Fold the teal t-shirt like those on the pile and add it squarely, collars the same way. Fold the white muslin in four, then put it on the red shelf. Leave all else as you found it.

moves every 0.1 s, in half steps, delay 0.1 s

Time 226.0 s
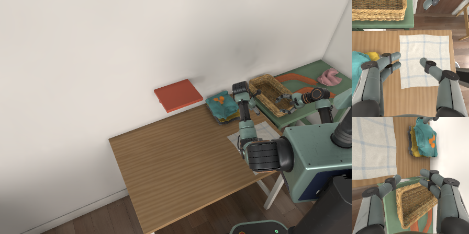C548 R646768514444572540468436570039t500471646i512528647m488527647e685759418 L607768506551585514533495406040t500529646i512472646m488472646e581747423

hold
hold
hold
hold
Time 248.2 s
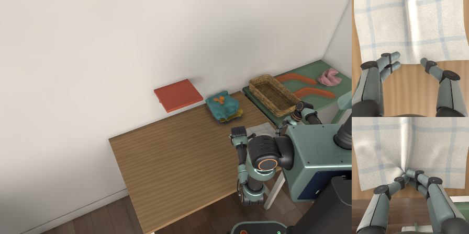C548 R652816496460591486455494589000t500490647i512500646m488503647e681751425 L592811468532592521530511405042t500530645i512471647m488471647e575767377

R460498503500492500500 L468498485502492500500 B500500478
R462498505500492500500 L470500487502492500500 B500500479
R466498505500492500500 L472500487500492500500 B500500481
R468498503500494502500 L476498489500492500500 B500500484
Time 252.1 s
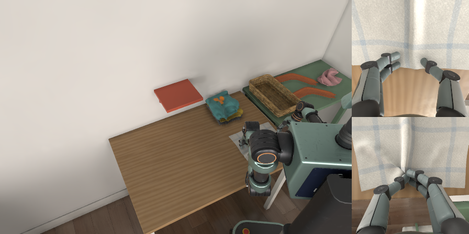C548 R652816496460591487456494590000t500490647i512501646m488503648e681744426 L595816470506600508539505408042t500530645i512471647m488471647e585766386

L500506500
L500506500
L502506498
hold
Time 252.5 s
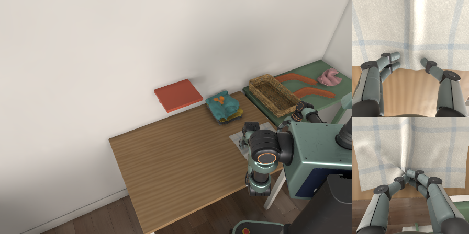C548 R652816496460591487456494590000t500490647i512501646m488503648e681744426 L595817470506600507539504408042t500530645i512471647m488471647e585766387

hold
L500504500
Lt500501501
hold
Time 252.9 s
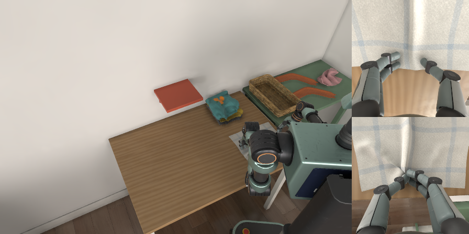C548 R652816496460591487456494590000t500490647i512501646m488503648e681744426 L596817470506600507539504408042t500530645i512471647m488471647e585766387

L500506498
hold
hold
hold
hold
Rt500510496i500497498m500492497 Lt500501501
hold
hold
Ri500496498m500492496 L500506498
hold
Rt500511495
Rm500491496
hold
Lt500501501
Rt500509496i500497499m500492497
Rm500493497
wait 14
Lt500501500
hold
hold
hold
Ri500496498m500492496
hold
Ri500497499m500493497
hold
Lt500501501
hold
hold
hold
hold
Lt500499501i500502500m500502500
Lt500495500i500506500m500505500
hold
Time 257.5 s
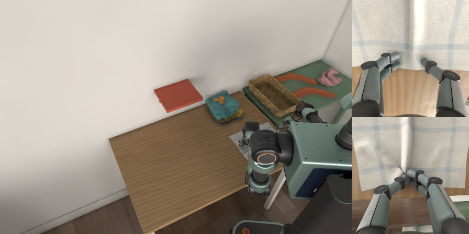C548 R652816496460591487456494590000t500491646i512501646m488503648e681744426 L596817470507600507539504408042t500530645i512471647m488471647e585766387

Lt500495500i500506500m500505500
Lt500495500i500506500m500505500
Lt500495500i500506500m500505500
Lt500495500i500506500m500505500
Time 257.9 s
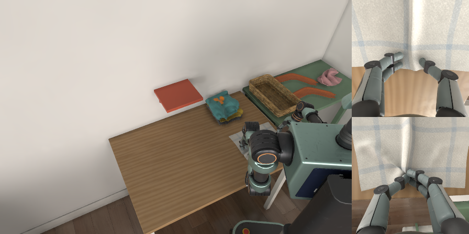C548 R652816496460591487456494590000t500491646i512501646m488503648e681744426 L596817470507600507539504408032t500526645i512478647m488477646e585766387

Lt500495500i500506500m500505500
Li500506500m500505500
Lt500496500i500506500m500505500
Lt500496500i500506499m500505500
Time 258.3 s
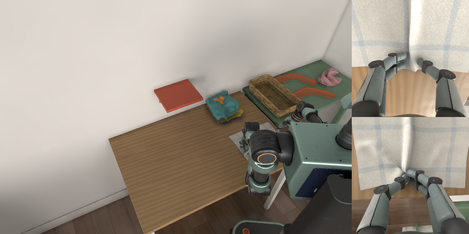C548 R652816496460591487456494590000t500491646i512501646m488503648e681744426 L596817470507600507539504408021t500521645i512485647m488483647e585766387

Li500506500m500505500
L498506498t500496501i500506500m500505500
Li500505500m500505500
L500508496t500496501i500506500m500505500
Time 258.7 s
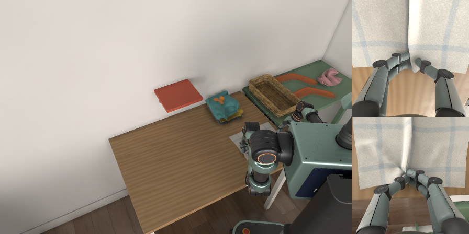C548 R652816496460591487456494590000t500491646i512501646m488503648e681744426 L596817470506600508539505408011t500517645i512491647m488488646e585766387

Lt500496500i500506500m500505500
L498508498t500496500i500505500m500505500
L498506498t500496500i500504499m500505500
Lt500496500m500505500
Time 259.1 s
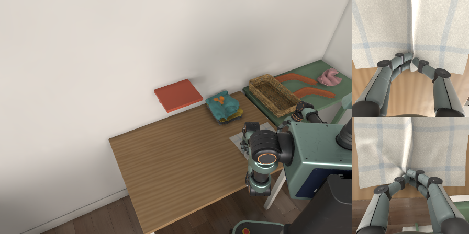C548 R652816496460591487456494590000t500491646i512501646m488503648e681744426 L596817470506599508539505408001t500513645i512497647m488493646e585766387

Lt500496500m500505500
L500508496t500500501m500505500
Rm500492497 Lt500497499i500504499m500502499
Lt500493497i500507497m500505497
L500508494t500491496i500508497m500506497
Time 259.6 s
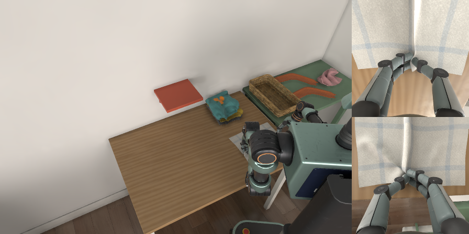C548 R652816496460591487456493590000t500491646i512501646m488503648e681744426 L596817471506599508539505408000t500511646i512498647m488496647e585766387

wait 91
Lt500489495i500510495m500508496
Li500511495
hold
R500496498 L498504496t500489495
R500490498 L498496496
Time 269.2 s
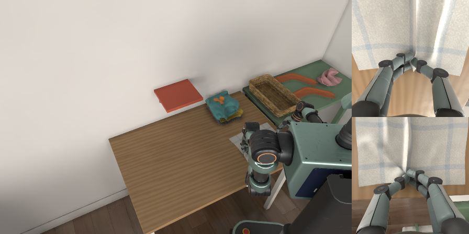C548 R652816496460591487456494590000t500491646i512502647m488503648e681744426 L596818470506599508539505408000t500509645i512499647m488497646e585766387

R500482496 L500488496
R500472494502502500500t500508497 L500474496502502498500
R502464492502504502500 L502462496m500508497
R504456488502506502500 L502456494504504496500
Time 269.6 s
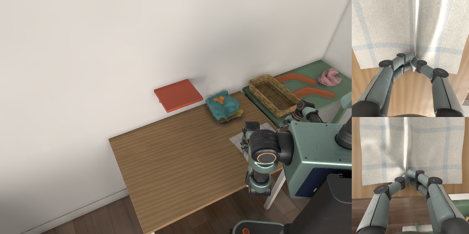C548 R652813496460591488457493590000t500491646i512501647m488504648e680746424 L596815470507599508539505408000t500509645i512499647m488498646e585766386

R508454486502506504500 L504452494504506496500
R510454482502506506500 L504452492504506494500
R513456478502508506500t500509496i500496498m500491496 L506454492506506494500
R513458476502508506500t500510495i500495497m500490495 L506456490506508494500
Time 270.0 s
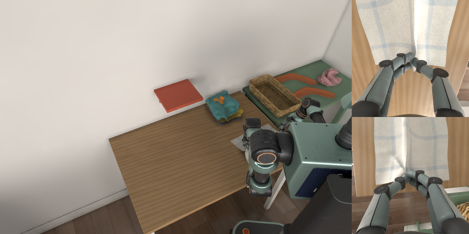C548 R654804493457590491461490592000t500491646i512501647m488504648e680750419 L596805469510599511536506407000t500510645i512499647m488498646e586766385

R515460474504510508500t500511495i500494497m500489495 L508458488506508492500
R517462472506510508500t500512494i500493496m500488494 L508460488508508492500
R515464468506512506500t500511495i500496498m500489495 L508462486508510492500
R517464464506512504500t500509496i500497499m500490496 L510464486508510492500
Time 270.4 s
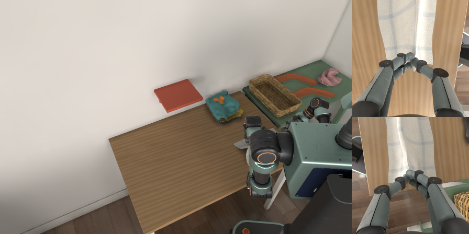C548 R657795488452587497469485594000t500492646i512499645m488504648e681756411 L598796467516597515531510405000t500510645i512499647m488498646e586766383

R519468464508512502500t500508497i500498500m500491496 L510468486508510490500
R519470464508514502500t500509496i500497499m500490495 L512470486508510490500
R517472462508516500500t500508497i500498499m500491496 L512472484508510490500
R517474460508514498500t500507497 L512474484508510490500
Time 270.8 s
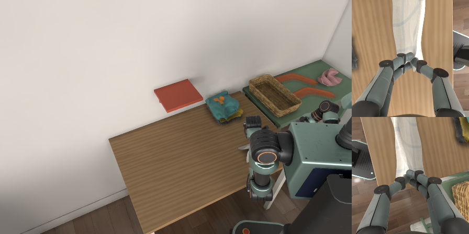C548 R661788481450586508479479596000t500492646i512500646m488504648e682761401 L601789465524595520524514404000t500510645i512499647m488498646e586766380

R519476458508514498500 L512476484508510490500
R521478457508514500500 L514476484508510490500
R521480457506514502500 L516478484510510490500
R521484457506514502500 L516482482510510490500
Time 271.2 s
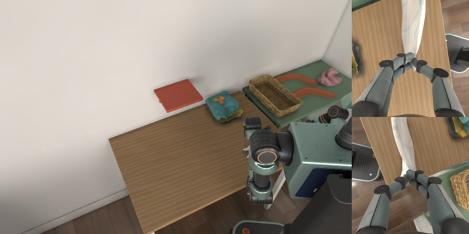C548 R665783473452586518489473596000t500492646i512500646m488504648e683764390 L604784462532592524518519403000t500510645i512499647m488498646e585766377

R521486457508514502500 L516484482508510490500
R519486456508514504500 L516486482508510490500
R519486454508514504500 L516486484510512490500
R519490454508514504500 L516488484510512490500
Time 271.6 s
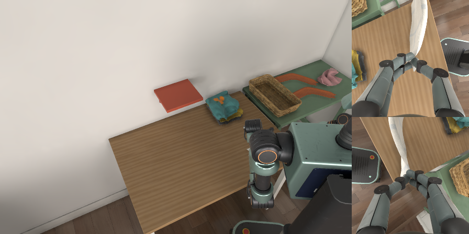C548 R670780464453584528500468595000t500492646i512500646m488504648e688767377 L607781459540587527512524404000t500510645i512500647m488498646e584766372

R519492454508514504500 L518492482508510490500
R519494456506512504500 L516494482508510490500
R517494462506510504500 L514494486508508492500
R511496470506508502500 L512498490506506494500
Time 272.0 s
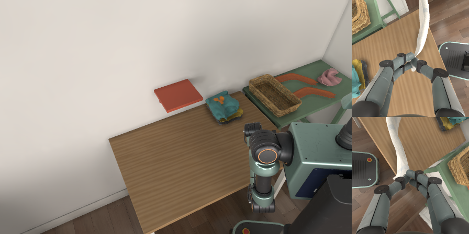C548 R674778455454581537511463592000t500492646i512500646m488504648e698767362 L611779455549582529506530405000t500510645i512500647m488498646e584765367

R507498478504506502500 L510498492504504496500
R502500488
L500498498500502498500
hold
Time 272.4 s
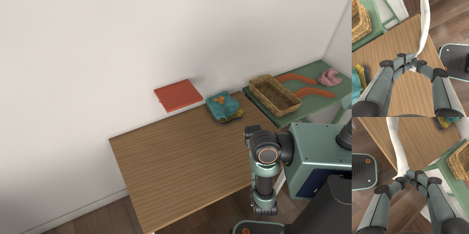C548 R676778450454579542515461591000t500492646i512500646m488504648e705764354 L614778454552580530505533406000t500510645i512500647m488498646e585764364

L498500498
R500498498
hold
hold
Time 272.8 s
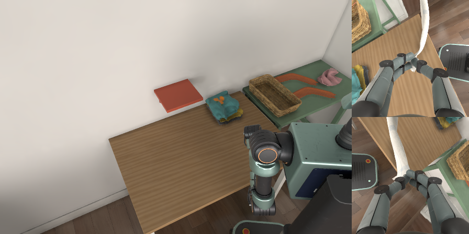C548 R676778451454579542515461591000t500492646i512500646m488504648e705764354 L613779454553580530504533406000t500510645i512500647m488498646e584764364

hold
hold
B501501504
B502502511
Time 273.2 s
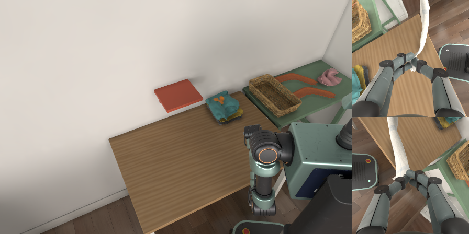C548 R676778450454579542515461591000t500492646i512500646m488504648e705764354 L614779454552580530504533406000t500510645i512500647m488498646e584764364

B504503519
B506504527
B508505535
B509506541
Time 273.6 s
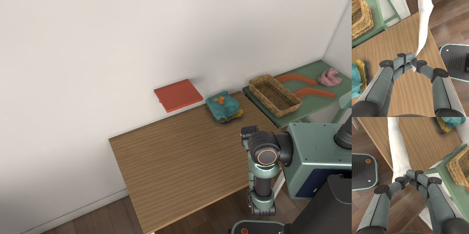C548 R670778454452579539511461591000t500492646i512500646m488504648e704764359 L608778454551580533509533406000t500510645i512500647m488498646e582764363

B511508549
B512509556
B513510562
B514510566
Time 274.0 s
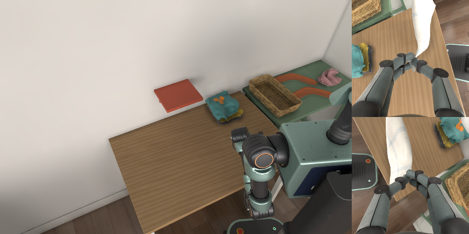C548 R654778464447579532498461592000t500492646i512500646m488504648e701764375 L592778455546580539522533408000t500510645i512500647m488498646e579764361

B516511571
B516512576
B517513580
B517514582
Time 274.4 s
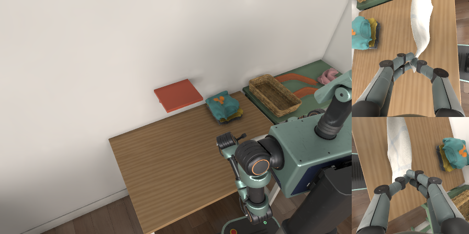C548 R627778473442579520478461590000t500492646i512500646m488504648e692764396 L568778452537580548541533415000t500510645i512500647m488498646e576764357

B518514584
B518514585
B518514585
L500498498 B518514585
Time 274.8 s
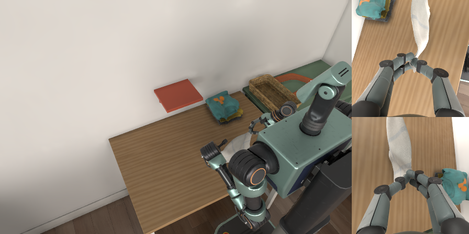C548 R594778477439579505457461582000t500492646i512500646m488504648e676764417 L542779442524580555560532427000t500510645i512500647m488498646e573764352

B517513582
B517513579
B517513578
B516512575
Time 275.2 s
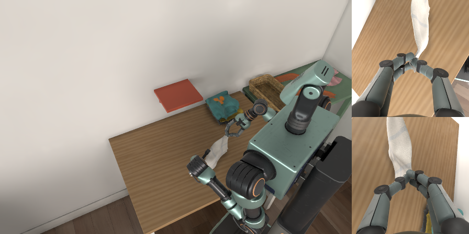C548 R561778472439579490438461569000t500492646i512500646m488504648e655764434 L519779425510580560576532444000t500510645i512500647m488498646e570764345

B514511569
B514510565
B513510560
B511509554
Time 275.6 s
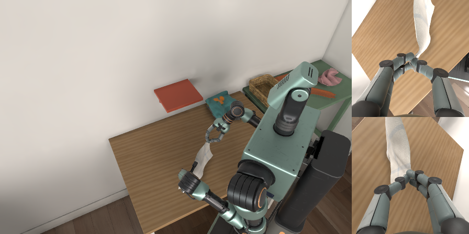C548 R534778461443579477425461554000t500492646i512500646m488504648e634764445 L503779407497580560586532462000t500510645i512499647m488498646e570764340

B510508547
B509506539
B507504532
R502498500 B505503525
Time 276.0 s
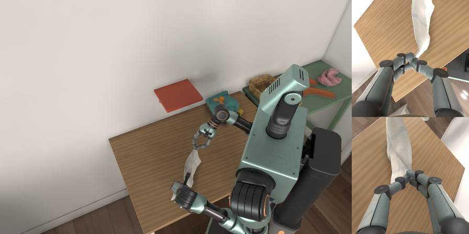C548 R517778451447579469418461542000t500492646i512500646m488504648e618764449 L494779392488580559591532475000t500510645i512499647m488498646e571764336

B504503518
Rm500491496 B502502509
hold
hold
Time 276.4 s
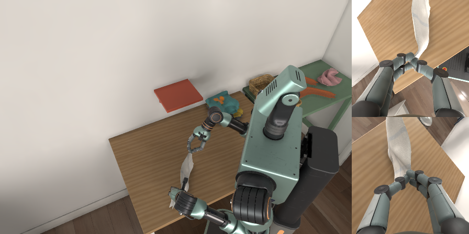C548 R511778446448579466416461538000t500492646i512500646m488504648e612764450 L492779387485580558592533480000t500510645i512499647m488498646e571764335

hold
hold
hold
hold
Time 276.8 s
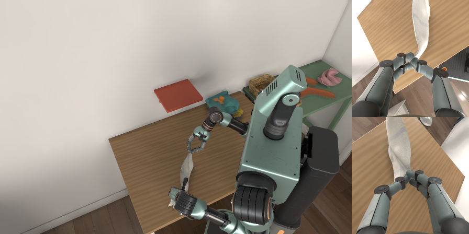C548 R511778446448579466416461538000t500492646i512500646m488504648e612764450 L492778387485580558592533480000t500510645i512499647m488498646e571764335

hold
hold
hold
hold
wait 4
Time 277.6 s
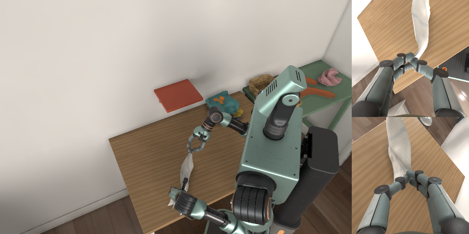C548 R511778446448579466416461538000t500492646i512500646m488504648e612764450 L492779387485580558592533480000t500510645i512499647m488498646e571764335

hold
hold
hold
hold
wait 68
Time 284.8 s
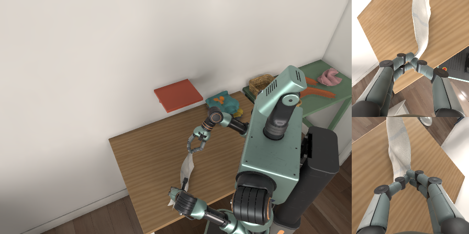C548 R511778446448579466416461538000t500492646i512500646m488504648e612764450 L492779387485580558592533480000t500510645i512499647m488498646e571764335

hold
hold
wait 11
R498502502500500498500 L496502498498500498500
R494508506500500496500 L492506498
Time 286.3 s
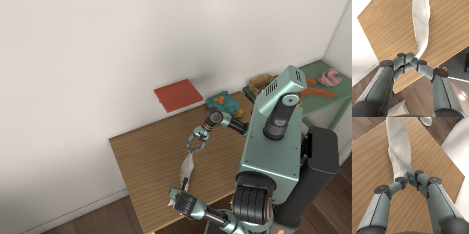C548 R511778446448579466416461538000t500492646i512500646m488504648e612764450 L492779387485580558592533480000t500510645i512499647m488498646e571764335

R488512508502498492500 L486510498496502496500
R484516510502498488500 L480512499492502492500
R478518511502498486500 L474514503490502490500
R474520511504498484500 L472516505490502490500
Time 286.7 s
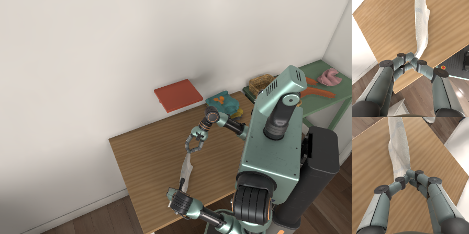C548 R509780448453582467414465537000t500492646i512500646m488504648e606766449 L489781386488582556593528478000t500510645i512499647m488498646e565766334

R472520511504498484500 L472518507488502490500
R472518507504498484500 L472520507488504490500
R472518507504498484500 L472518509488504488500
R472518507504498484500 L472518509488502488500
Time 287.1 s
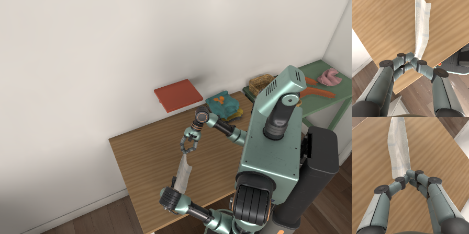C548 R503785450464587468410475535000t500492646i512500646m488504648e593767445 L483785388496587549595519474000t500510645i512499647m488498646e554767338

R472518507504498484500 L474520511488502490500
R474520507502498484500 L474522509488502490500
R474520507502498484500 L474520509490502490500
R474520507504500484500 L474520509490502490500
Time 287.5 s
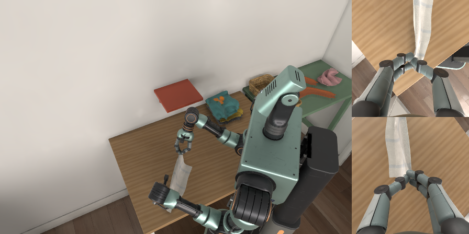C548 R497790452475592469407485533000t500492646i512500646m488504648e580766443 L477790390505591541595508471000t500510645i512499647m488498646e544766343

R474520507504500484500 L476520509490504490500
R472522507504498484500 L474522509490504490500
R472522507504498484500 L474522509488502492500
R474520507504498486500 L474522509488502492500
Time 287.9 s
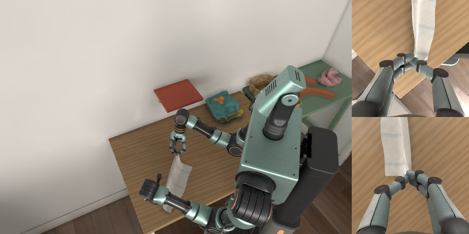C548 R491795454487595472405496531000t500492646i512500646m488504648e569764443 L471795392514593534595498468000t500510645i512499647m488498646e535764347

R476520507502498486500 L476520509490502490500
R474522507502498486500 L476522509490502490500
R474522507504498486500 L476522509490502490500
R474522507504498486500 L474522509490502492500
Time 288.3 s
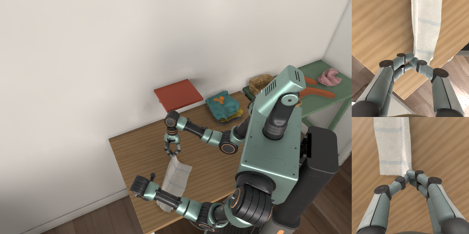C548 R485800456498596473405507530000t500492646i512500646m488504648e559760444 L465800394521594526594488468000t500510645i512499647m488498646e526760350

R474522507504498484500 L474522507490502492500
R474522507504498486500 L476524509490502490500
R476522505502498486500 L476524509490502490500
R476524505502500486500 L476522509490502492500
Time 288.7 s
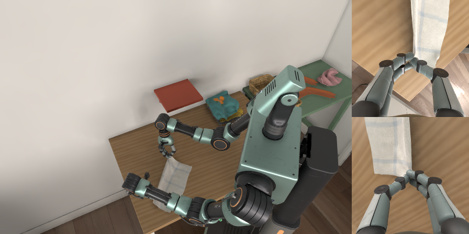C548 R479806457510597476406517528000t500492646i512500646m488504648e549754447 L460806396529594518592478467000t500510645i512499647m488498646e516755354

R478522505502500488500 L480520507490502494500
R482520506502498490500 L482520508492502494500
R486514504502498494500t500509496i500497498m500490495 L488516506496502496500
R492508502502500496500t500507497i500498499m500491496 L492508502496502498500
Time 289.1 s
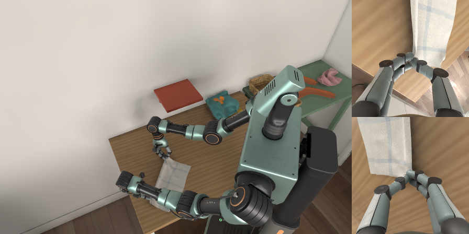C548 R474811459520595477408526528000t500492646i512500646m488504648e539746450 L455811398536593511590469468000t500510645i512499647m488498646e506747357

R498502500502500498500 L498502500498500498500
hold
hold
hold
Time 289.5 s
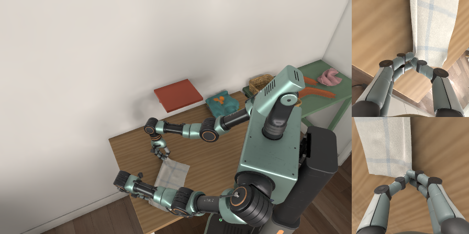C548 R473812459522595479408528528000t500492646i512500646m488504648e536743451 L453813399538592510589467468000t500510645i512499647m488498646e502744358

hold
hold
hold
hold
hold
hold
hold
hold
R502498500
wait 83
R500502500t500503498i500502500m500495497 L500500500t500492496i500506496m500503497
R498506500t500492500i500514502m500508499 L498504500t500504499i500491499m500490500
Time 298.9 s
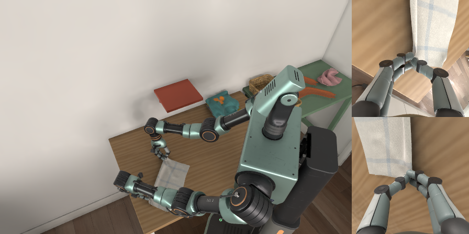C548 R473813459522595479408528528000t500492646i512500646m488504648e536743451 L453813399537592510589467468000t500510645i512499647m488498646e502744358

Rt500481500i500525502m500521499 Lt500517501i500478500m500477501
Rt500478500i500522501m500523499 Lt500521501i500473500m500474501
R502496500t500484500i500519500m500520500
R502496500m500511499
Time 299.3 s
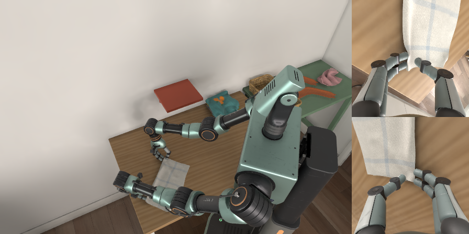C548 R472814459522595479408528528024t500478646i512518647m488519647e535742452 L453814399537592510589467468022t500522645i512483647m488482647e501743359

R498492500500500502500 L500494500500500502500
R494486502 L494488502
R492478502502500504500 L492478504502500504500
R492470502502500504500 L490470504502500504500
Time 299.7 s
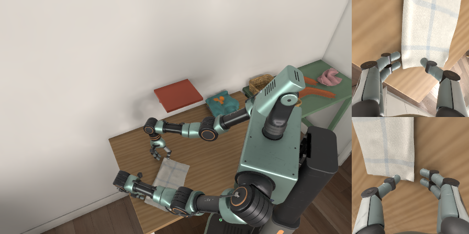C548 R471813460521595479408527528041t500470646i512528647m488529646e535742452 L452813399537593510589468468042t500530645i512471647m488471647e501743359

R494466502502500504500 L494464502502500504500
R494462502 L494460502502500504500
R498468500500500502500 L500468500500500504500
R500474500500500504500 L502474500
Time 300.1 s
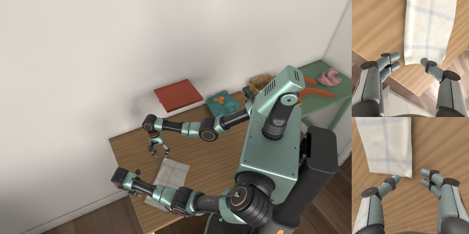C548 R469806460519596480407524528042t500470646i512529647m488529646e535742451 L450806400534593511590471467043t500530645i512471647m488471647e502744359

R504484500 L502484498
L502494498
hold
hold
